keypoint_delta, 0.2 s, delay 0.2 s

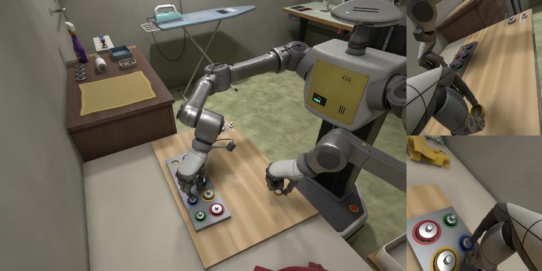R -72 650 523, -1 100 -1, -68 -1 -73, 9, tips 16 33 134, 17 68 135, 7 47 79, -11 43 71. L 196 634 504, 1 100 0, 91 -1 -42, 13, tips 15 -30 134, 17 -71 135, 7 -48 68, -11 -46 61. Base. Camera 713, -4 62 78, 100 7 0

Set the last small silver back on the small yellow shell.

R518485546504500506500501498t500498500i500502501m500500500r500500500 L431499538486501507509501494t500489498i502510497m500500500r500498500 B500500500
